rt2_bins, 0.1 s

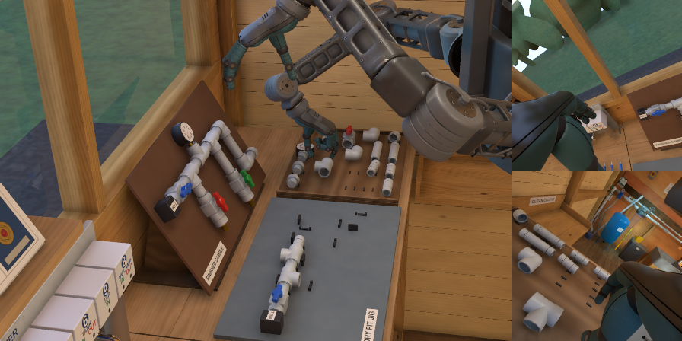R 368 -380 108, 1 0 -100, -95 33 -1, 27, tips 15 17 124, 15 76 125, 7 43 74, -10 40 66. L 567 143 553, 0 0 -100, -100 0 0, 96, tips 15 12 123, 21 -106 124, 4 -106 125, -13 -107 122. Base. Camera 685 1536 1107, -6 -88 -47, -99 10 -5

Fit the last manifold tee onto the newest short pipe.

0 126 120 123 128 128 128 182 128 128 128 128 128 128 128 128 128 128 128 128 128 128 128 128 128 128 0 128 128 128 128 128 128 128 128 128 128 128 128 128 128 128
